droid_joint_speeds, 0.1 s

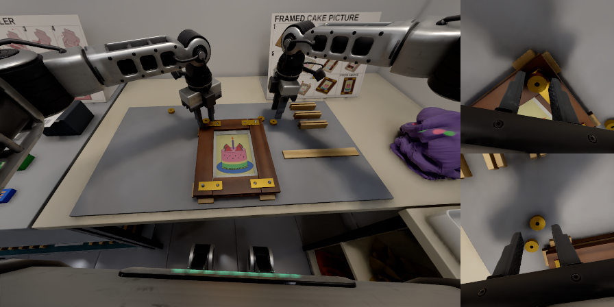R joints 97 22 -107 66 -78 79 -54, 558 -142 70, 0 0 -100, -100 -9 0, 40. L joints 87 24 -90 80 -93 88 -80, 509 98 63, 1 0 -100, 70 -71 1, 34. Torso joints 342. Base. Head 2 53. Camera 114 3 406, 60 2 -80, 4 -100 0

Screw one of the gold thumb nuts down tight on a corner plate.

[0.00, 0.00, 0.00, 0.00, 0.00, 0.00, 0.00, 0.64, -0.03, -0.01, 0.04, -0.01, -0.04, 0.03, 1.95, 0.69, 0.000, 0.000, 0.000, 0.00, 0.00, 0.00]
